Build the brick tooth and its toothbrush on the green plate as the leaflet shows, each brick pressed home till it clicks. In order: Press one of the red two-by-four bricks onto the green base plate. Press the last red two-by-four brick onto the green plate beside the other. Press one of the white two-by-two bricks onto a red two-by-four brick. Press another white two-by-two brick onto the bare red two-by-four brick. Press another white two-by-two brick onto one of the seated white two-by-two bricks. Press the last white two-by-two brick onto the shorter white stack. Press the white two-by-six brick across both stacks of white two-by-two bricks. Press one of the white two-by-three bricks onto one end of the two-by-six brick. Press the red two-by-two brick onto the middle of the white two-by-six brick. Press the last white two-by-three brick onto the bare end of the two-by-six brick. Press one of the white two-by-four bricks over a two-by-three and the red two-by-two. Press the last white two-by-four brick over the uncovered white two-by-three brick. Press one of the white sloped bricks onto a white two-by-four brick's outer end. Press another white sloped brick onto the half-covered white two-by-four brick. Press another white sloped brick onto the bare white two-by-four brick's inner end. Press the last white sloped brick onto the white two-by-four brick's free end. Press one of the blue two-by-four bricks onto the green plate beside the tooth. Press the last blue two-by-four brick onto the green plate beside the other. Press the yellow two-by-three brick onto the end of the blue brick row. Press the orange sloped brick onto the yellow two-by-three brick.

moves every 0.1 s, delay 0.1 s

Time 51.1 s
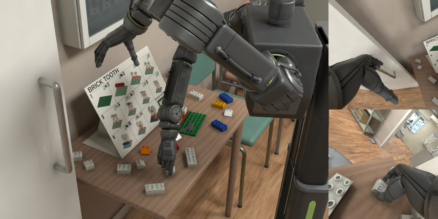C534 R509762549500600500491500400017t513518604i513559605m505537556r492534551l483534546e531666620 L472638515500600500600500490080t513510603i518411604m503410605r489410602l476412586e516579441

R504472522500517500500
R506470537500528500500
R507471550500538500500
R507474561500545500500
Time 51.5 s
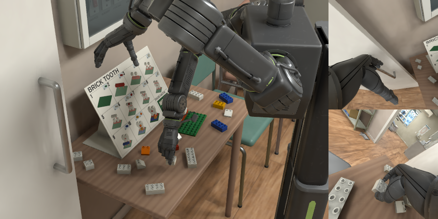C534 R511752561501600500460500408017t513518604i512559605m505537556r492535550l482534545e545663632 L472638516500600500600500490080t513510603i518411604m503410605r489410602l476412586e516579441

R507476567500548501500
R507478570501549501500
R507478570501549501500
R507480569501549501500
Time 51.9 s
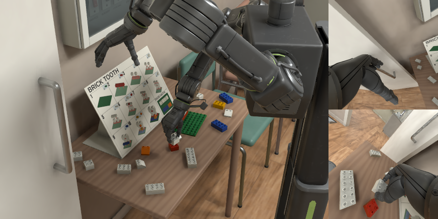C534 R513745580501600500423500437017t513518604i512559605m505537556r492535550l482534545e570659642 L472638516500600500600500490080t513510603i518411604m503410605r489410602l476412586e516579441

R507483568501550501500
R507487568501550501500
R507492569500551501500
R507499567500549501500
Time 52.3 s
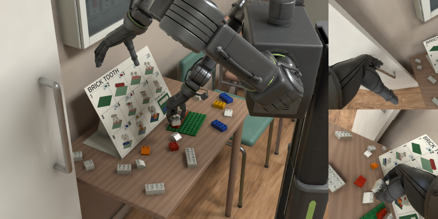C534 R515741605500600500400500494017t513518604i512559605m505537556r492535550l482534545e580650646 L472638516500600500600500490080t513510603i518411604m503410605r489410602l476412586e516579441

R507507563500547500500
R506514553501539500500
R506520538501529500500
R504521523501518500500e499515496
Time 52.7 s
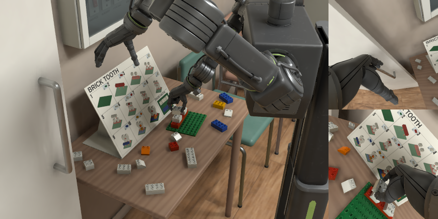C534 R516745621500600500406500534017t513518604i512559605m505537556r492535550l482534545e582648646 L472638516500600500600500490080t513510603i518411604m503410605r489410602l476412586e516579441

R504519511
R502513504
hold
hold
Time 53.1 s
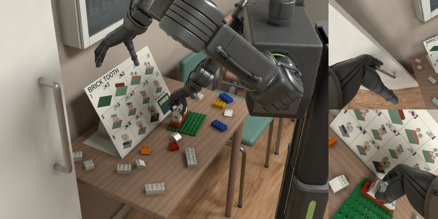C534 R517749623500600500408500539017t513518604i512559605m505537556r492535550l482534545e582652645 L472638516500600500600500490080t513510603i518411604m503410605r489410602l476412586e516579441

hold
R501500499
Rt499505499i501496499
hold
hold
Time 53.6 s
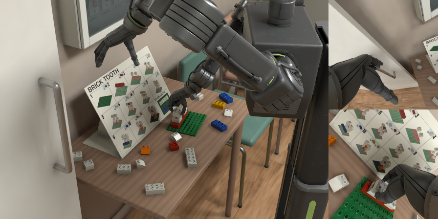C534 R517750623500600500408500539017t512519604i513559605m505537556r492535550l482534545e582652645 L472638516500600500600500490080t513510603i518411604m503410605r489410602l476412586e516579441

hold
R501500499500499500500
R500501498500498500500
R500502498
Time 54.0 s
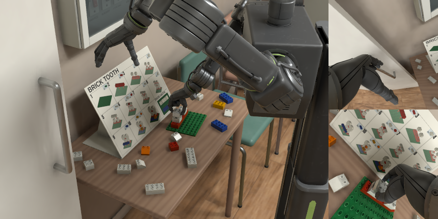C534 R517750623501600500408500538017t512519604i513559605m505537556r492535550l482534545e582652645 L472638516500600500600500490080t513510603i518411604m503410605r489410602l476412586e516579441

R500502499500498500500
R501502499
R501502499
hold
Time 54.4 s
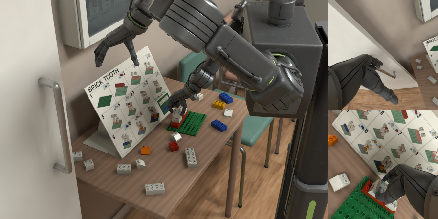C534 R517751623501600500407501537017t512519604i513559605m505537556r492535550l482534545e582653645 L472638516500600500600500490080t513510603i518411604m503410605r489410602l476412586e516579441

hold
hold
R501500500
Rt501504500
hold
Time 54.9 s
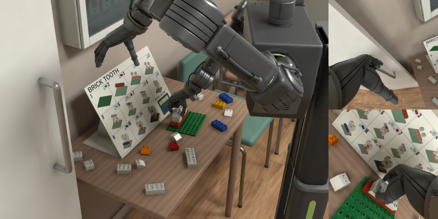C534 R517751623501600500407501537017t512519604i513559605m505537556r492535550l482534545e582653645 L472638516500600500600500490080t513510603i518411604m503410605r489410602l476412586e516579441

hold
R501503499t501514497i502486497m500500501r500500501l500500501
R501506499t502528490i504472490
R501509499t505540480i507462480m500500499r500501499l500501499
R501511499m500500498
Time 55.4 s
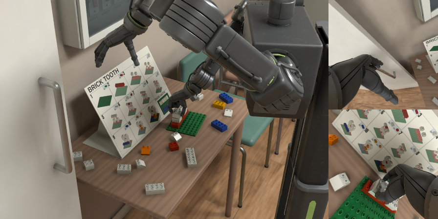C534 R517752623500600500407500537014t513520604i515558605m505537556r492535550l482534546e582654644 L472638516500600500600500490080t513510603i518411604m503410605r489410602l476412586e516579441

Rt505539480i505462479r500500498
Rm500500498r500501498l500500498
Rm500501498
hold
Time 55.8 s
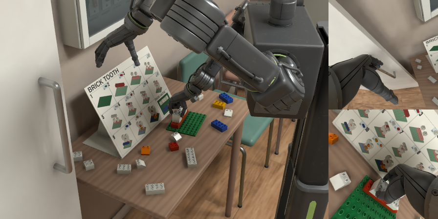C534 R517753623500600500407500537014t512521604i513558605m505538553r492536547l482535543e582655644 L472638515500600500600500490080t513510603i518411604m503410605r489410602l476412586e516579441

R501507500
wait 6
R500508500
R500510500
R501512500
R501512500
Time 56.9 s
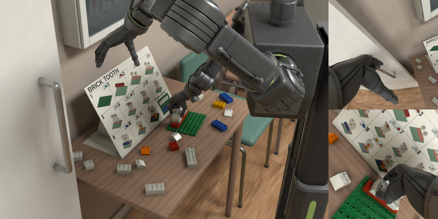C534 R517753623500600500407500537014t512521603i513558604m505538553r492536547l482534543e582655644 L472638515500600500600500490080t513510603i518411604m503410605r489410602l476412586e516579441

R501512500
hold
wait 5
R501505500t502521493i503479493
R501501500t499500500i500499500
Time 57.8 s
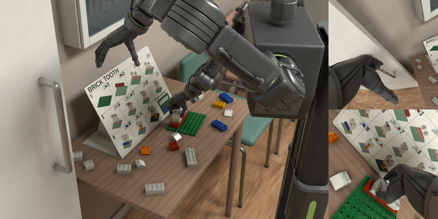C534 R517753623500600500407500537015t512521603i512558604m505538553r492536547l482534543e582655644 L472638515500600500600500490080t513510603i518411604m503410605r489410602l476412586e516579441

R501499500t500499500i500501500
R501499500t500499500i500502500
R501496500t500499500i500502500
R501493499t500498500i500502500
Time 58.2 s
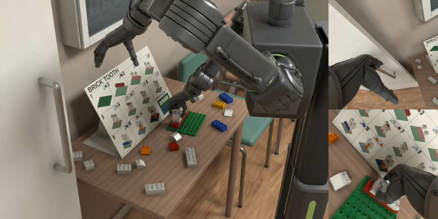C534 R517753623501600500407501537018t512518604i512561604m505538553r492536547l482534543e582655644 L472638516500600500600500490080t513510603i518411604m503410605r489410602l476412586e516579441

R501486499t500490500i500509501m500499503r500498502l500500502
R500480499t501490501i501511501m500500505r500499503l500499502
R498479500i501508501m500500505r500498505l501498505
R494482502i500502500m500500505r500499503
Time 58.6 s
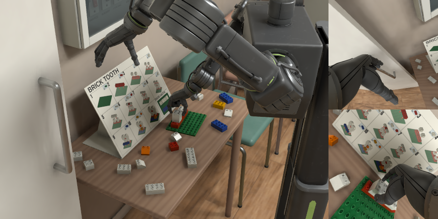C534 R517748623501600500407501537033t512509604i513571605m505538557r492535550l482533545e582650645 L472638516500600500600500490080t513510603i518411604m503410605r489410602l476412586e516579441

R488488505i500499500m500499504r500500502
R483494507500500501500m500499504r500500502
R483499507t500501500l500500501
R487502505l500500501
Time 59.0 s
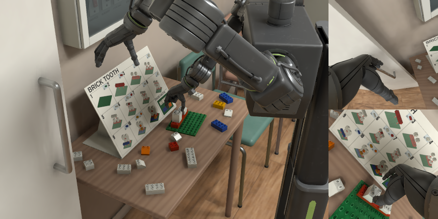C534 R513745625500600500407500537033t513508605i513570605m505536561r492534553l482532548e581650646 L472638516500600500600500490080t513510603i518411604m503410605r489410602l476412586e516579441

R493505502r500500502l500500501
R497506501l500500501
R499508500
R500509499l500500501
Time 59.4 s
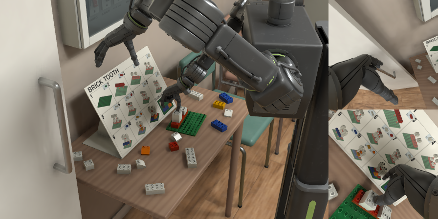C534 R510747626500600500407500537032t513509605i513570605m505536562r492534555l482532549e580652645 L472638516500600500600500490080t513510603i518411604m503410605r489410602l476412586e516579441

R501509499
R501508499
R502510499
R502512500
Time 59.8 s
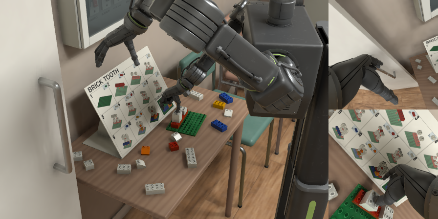C534 R510748626500600500407500537032t512508604i513570605m505536562r492534555l482532550e580653645 L472638515500600500600500490080t513510603i518411604m503410605r489410602l476412586e516579441

R502513500
Rt502500501
R502512500
hold
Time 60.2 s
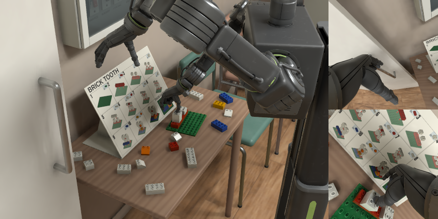C534 R510749626501600499407502537032t511509604i513570605m505536562r492534555l482532550e580654644 L472638515500600500600500490080t513510603i518411604m503410605r489410602l476412586e516579441

Rt503500501
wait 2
R502509500t504500502
R502507500t504499502
R502504500
R502502500t504499501
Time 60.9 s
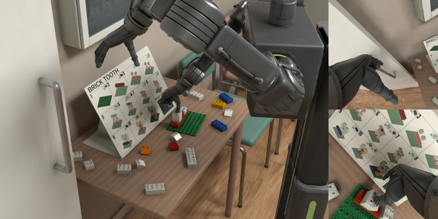C534 R510748626502600499407502537032t512509605i513570605m505536562r492534555l482532550e580653645 L472638515500600500600500490080t513510603i518411604m503410605r489410602l476412586e516579441

R502499500
R501495499
R501488498t503498500
R498480496t501499500
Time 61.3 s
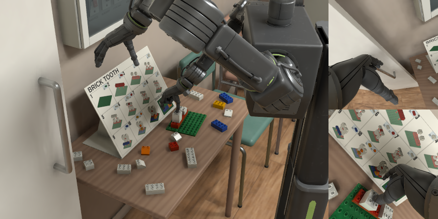C534 R510747626500600500407501537032t515508605i513570605m505536562r492534555l482532550e580652645 L472638516500600500600500490080t513510603i518411604m503410605r489410602l476412586e516579441

R488475485502497501500t498500499
R476475470503494501500
R465482456504491502500
R458490446505489502500e476540485
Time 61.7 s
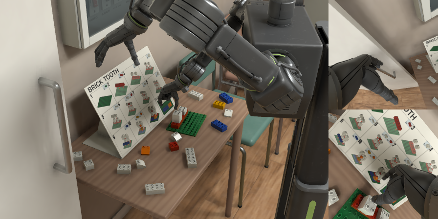C534 R505740621499600502406499534032t514509605i513570605m505536562r492534555l482532550e578653645 L472638516500600500600500490080t513510603i518411604m503410605r489410602l476412586e516579441

R455498439505487502500t499500500e469548478
R454501436505486503500
R456504434505486503500
R457505433505486504500
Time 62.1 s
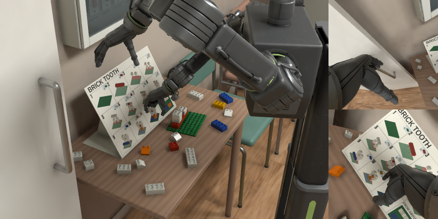C534 R489740599496600508402495518032t513508605i513570605m505536562r492534555l482532550e568669637 L472638516500600500600500490080t513510603i518411604m503410605r489410602l476412586e516579441

R458506433505487504500
R458506433505487504500e458535457
R456507435505487504500e456528455
R454508438505486504500
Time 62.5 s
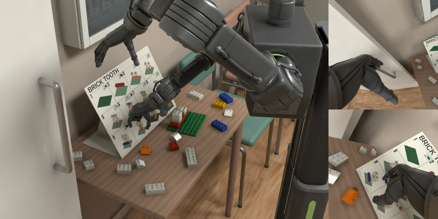C534 R474742578491599512401490503032t513508605i513570605m505536562r492534555l482532550e555681623 L472638516500600500600500490080t513510603i518411604m503410605r489410602l476412586e516579441

R449509443504486505500
R444509449504486505500
R437510461503487505500
R433512473503488504500
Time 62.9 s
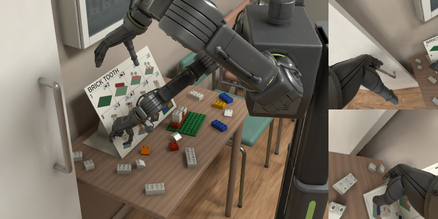C534 R459745563485598515402487489032t513508605i513570605m505536562r492534555l482532550e540686607 L472638515500600500600500490080t513510603i518411604m503410605r489410602l476412586e516578441

R436517484502490504500
R444522491502492504500
R462523496
R479521500501497502500
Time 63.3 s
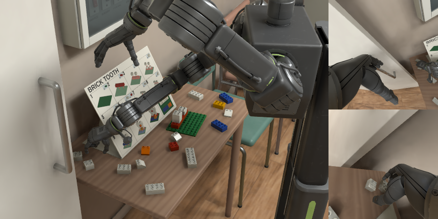C534 R437752557479597516404484477032t513508605i513570605m505536562r492534555l482532550e528684591 L472638515500600500600500490080t513510603i518411604m503410605r489410602l476412586e516578441

R493514502
hold
R501502502
hold
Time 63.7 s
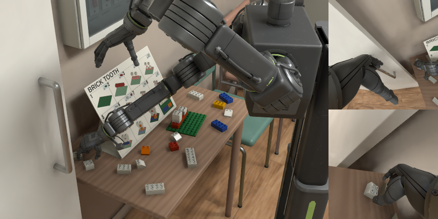C534 R435756557478596516405483475032t513508605i513570605m505536562r492534555l482532550e526684587 L472638515500600500600500490080t513510603i518411604m503410605r489410602l476412586e516578441

hold
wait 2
R503501499
R504503499
R504508499
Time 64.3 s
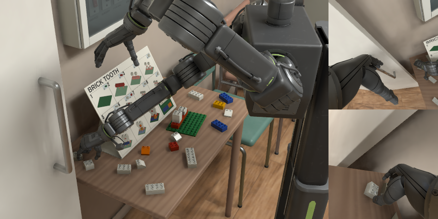C534 R435756557478596516405483475032t513508605i513570605m505536562r492534555l482532550e526684587 L472638515500600500600500490080t513510603i518411604m503410605r489410602l476412586e516578441

R503513499
R502517500
R502517500
R502513500
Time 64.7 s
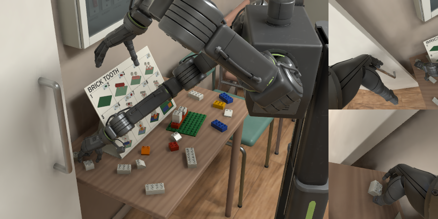C534 R435760557478596516405483475032t513508605i513570605m505536562r492534555l482532550e526685582 L472638515500600500600500490080t513510603i518411604m503410605r489410602l476412586e516578441

hold
hold
R501501501
hold
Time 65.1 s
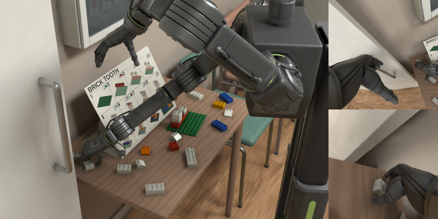C534 R435763556479596516405483475032t512509604i513570605m505536562r492534555l482532550e526685580 L472638515500600500600500490080t513510603i518411604m503410605r489410602l476412586e516578441

Rt502499500
hold
Rt501505500i500495500
R501501501i500490500
Ri500495500
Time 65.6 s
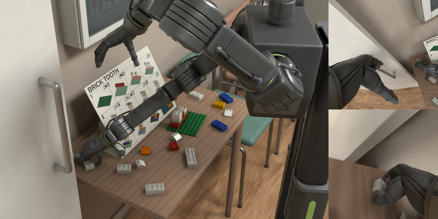C534 R435763556479596516405483475031t512509604i513568605m505536562r492534555l482532550e525685580 L472638515500600500600500490080t513510603i518411604m503410605r489410602l476412586e516579441

Rt501505500i500495500
Rt501505500i500497500
hold
R501501501t501505500
